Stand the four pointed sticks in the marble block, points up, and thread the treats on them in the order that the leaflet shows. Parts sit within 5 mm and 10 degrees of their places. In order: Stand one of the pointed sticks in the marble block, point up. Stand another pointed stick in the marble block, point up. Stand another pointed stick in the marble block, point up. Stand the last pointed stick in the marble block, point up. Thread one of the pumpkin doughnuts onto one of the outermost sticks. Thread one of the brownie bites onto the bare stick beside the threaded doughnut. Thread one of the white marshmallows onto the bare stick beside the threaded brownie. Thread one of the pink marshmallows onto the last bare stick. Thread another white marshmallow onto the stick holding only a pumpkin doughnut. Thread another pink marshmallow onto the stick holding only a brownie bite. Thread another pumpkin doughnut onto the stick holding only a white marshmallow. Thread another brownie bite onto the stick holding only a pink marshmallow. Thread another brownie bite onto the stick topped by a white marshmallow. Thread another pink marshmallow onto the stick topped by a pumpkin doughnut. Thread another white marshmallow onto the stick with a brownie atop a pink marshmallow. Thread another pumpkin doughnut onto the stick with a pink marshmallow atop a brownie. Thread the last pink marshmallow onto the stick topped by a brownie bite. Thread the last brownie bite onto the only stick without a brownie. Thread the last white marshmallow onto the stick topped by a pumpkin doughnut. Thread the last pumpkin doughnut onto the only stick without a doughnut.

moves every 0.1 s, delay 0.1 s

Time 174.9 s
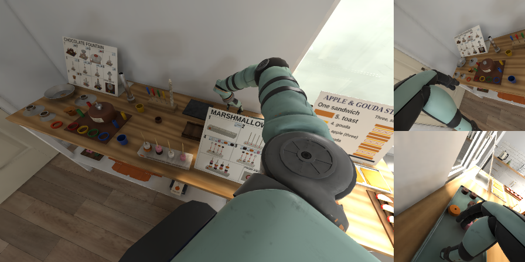C551 R565634406507597524596500471052t513507605i518571605m503571605e558546347 L412522282500600500563500422081t513510603i518411604m503410605e391496200 E461547

R551497495501501500500
R536509496
R519519497
R507513498500500499500
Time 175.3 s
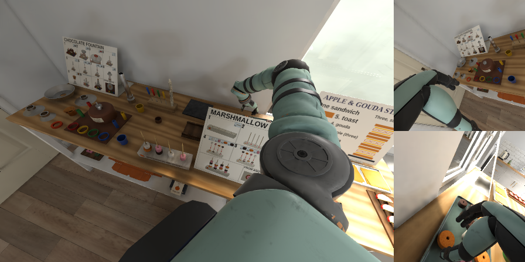C551 R586635405507597525595501470052t513507605i518571605m503571605e568546344 L411521282500600500563500422081t513510603i518411604m503410605e391497200 E461547

R501503499
hold
hold
hold
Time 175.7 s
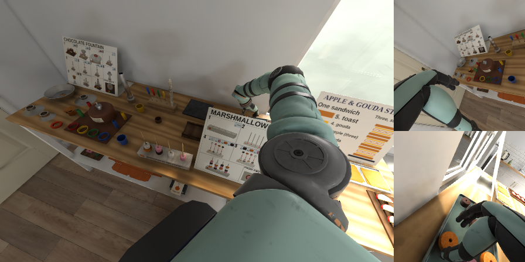C551 R588639404508597525595500470052t513507605i518571605m503571605e568549344 L411522282500600500563500422081t513510603i518411604m503410605e391497200 E461547

hold
R498498499
R498497498
hold
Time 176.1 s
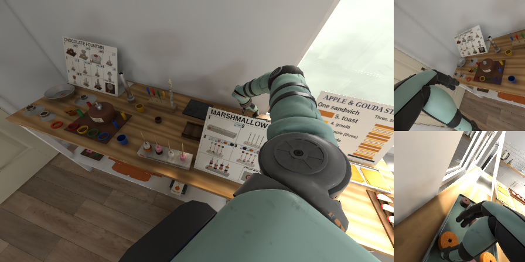C551 R587639404508597525595500470052t513507605i518571605m503571605e567549344 L411522282500600500563500422081t513510603i518411604m503410605e391496200 E461547

hold
hold
R500505498t500505500i500494500m500495500
R501512497
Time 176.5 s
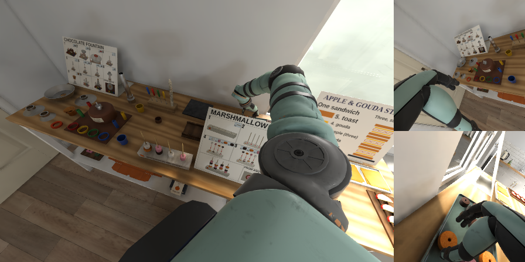C551 R587639404508597525595500470052t513507605i518571605m503571605e568549344 L411522282500600500563500422081t513510603i518411604m503410605e391497200 E461547

R501514497t500505500m500495500
R501513498t500504500i500495500m500495500
R501509498t500504500i500495500m500495500
R500504498t500504500i500495500m500495500
